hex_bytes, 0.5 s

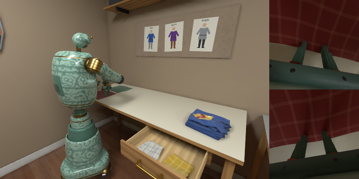R -332 503 1449, 0 100 0, 65 0 76, 37. L -521 502 1609, 0 100 0, -63 0 -77, 37. Base. Camera 1320, 0 29 96, 100 1 0

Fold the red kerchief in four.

80580083E800800800A9B7FF80A847800800800AA3800800800
